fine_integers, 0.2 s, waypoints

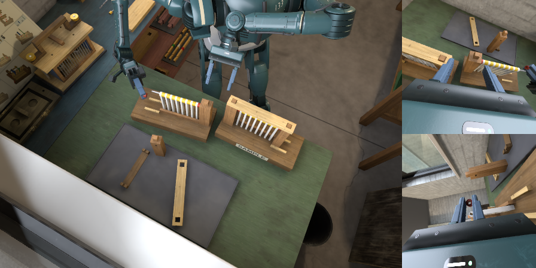R 257 -476 1014, 97 24 1, 1 -1 -100, 15. L 327 -203 1101, 63 -40 -66, -52 -85 2, 68. Base. Camera 825 -390 1907, -37 10 -92, 22 98 1
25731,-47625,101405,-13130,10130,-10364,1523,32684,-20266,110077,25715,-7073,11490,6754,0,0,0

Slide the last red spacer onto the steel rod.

24834,-46602,101705,-13132,10130,-10371,24,32664,-20266,110071,25714,-7086,11476,6754,4,5,0
